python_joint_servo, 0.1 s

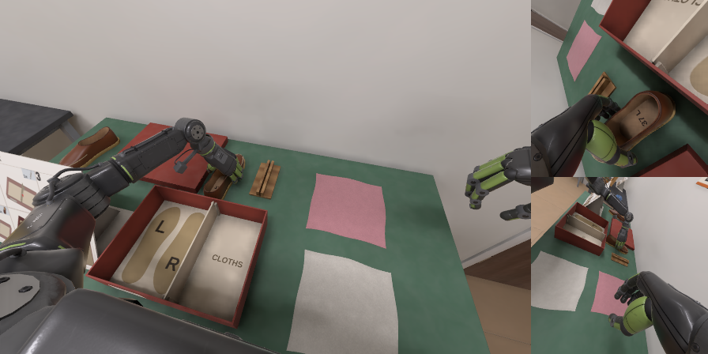R joints 80 79 -60 109 118 -80 -38, 387 -302 310, -1 0 -100, 34 94 0, 28, tips 15 25 124, 21 68 125, 4 69 125, -13 69 121, -28 70 109. L joints 50 47 -54 78 80 -70 -78, 535 297 43, 25 27 -93, 2 96 28, 82, tips 15 1 125, 21 -96 125, 4 -95 125, -12 -96 122, -28 -95 107. Torso joints 453. Base. Head 15 49. Camera 98 20 618, 63 17 -76, 26 -96 0
right.servo_j([1.396, 1.386, -1.053, 1.910, 2.060, -1.397, -0.655])
right.gripper.move(0.028)
right.move_thumb(0.015, 0.025, 0.124)
right.move_index(0.021, 0.068, 0.125)
right.move_middle(0.004, 0.069, 0.125)
right.move_ring(-0.013, 0.069, 0.121)
right.move_little(-0.028, 0.070, 0.109)
left.servo_j([0.875, 0.820, -0.943, 1.357, 1.392, -1.223, -1.360])
left.gripper.move(0.082)
left.move_thumb(0.015, 0.001, 0.125)
left.move_index(0.021, -0.096, 0.125)
left.move_middle(0.004, -0.095, 0.125)
left.move_ring(-0.012, -0.096, 0.122)
left.move_little(-0.028, -0.095, 0.107)
torso.move(0.453)
base.move(0.000, 0.000, 0.000)
head.move(0.266, 0.864)

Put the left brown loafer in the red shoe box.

right.move_thumb(0.015, 0.026, 0.124)
right.move_little(-0.028, 0.071, 0.109)
left.gripper.move(0.059)
left.move_thumb(0.015, -0.010, 0.125)
left.move_index(0.021, -0.084, 0.125)
left.move_middle(0.004, -0.083, 0.125)
left.move_ring(-0.012, -0.084, 0.122)
left.move_little(-0.028, -0.083, 0.109)
base.move(0.000, 0.000, -0.001)
